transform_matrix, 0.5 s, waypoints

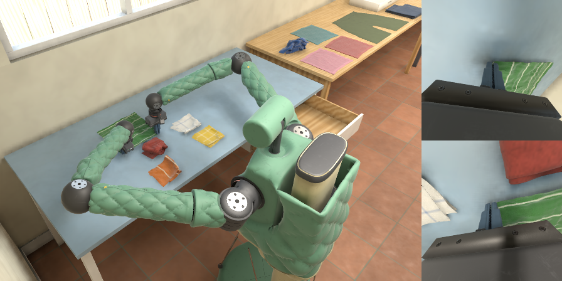R 801 -48 822, 5 0 -100, 14 99 0, 2. L 826 178 823, 37 -5 -93, 92 -12 38, 2. Base. Camera -353 895 2031, 48 -58 -66, -78 -63 -1
right matrix: -0.989 0.137 0.052 0.801 0.137 0.991 -0.005 -0.048 -0.053 0.002 -0.999 0.822; gripper: 0.002
left matrix: 0.131 0.918 0.374 0.826 0.991 -0.121 -0.052 0.178 -0.003 0.377 -0.926 0.823; gripper: 0.002
base: 0.000 0.000 0.000

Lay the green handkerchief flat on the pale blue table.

right matrix: -0.989 0.137 0.053 0.799 0.137 0.991 -0.005 -0.063 -0.053 0.002 -0.999 0.819; gripper: 0.034
left matrix: 0.131 0.918 0.373 0.832 0.991 -0.120 -0.053 0.178 -0.004 0.377 -0.926 0.825; gripper: 0.019
